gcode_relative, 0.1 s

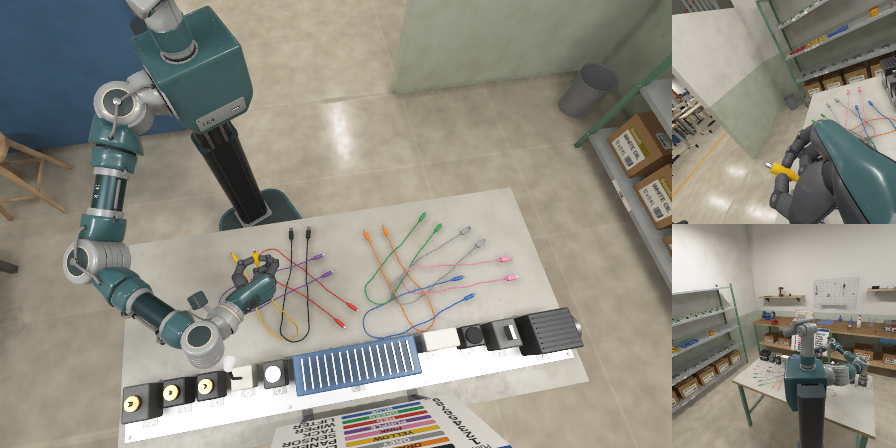R 470 -98 358, -82 38 -43, 41 91 1, 2, tips 18 34 106, 18 57 108, 6 45 62, -10 43 56, -22 42 51. Base. Camera 771 -93 1142, -31 23 -92, 57 82 1

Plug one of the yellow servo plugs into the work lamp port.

G91 G1 X2.0 Y-2.1 Z25.7 A0.4 B1.1 C-4.2 S0.0
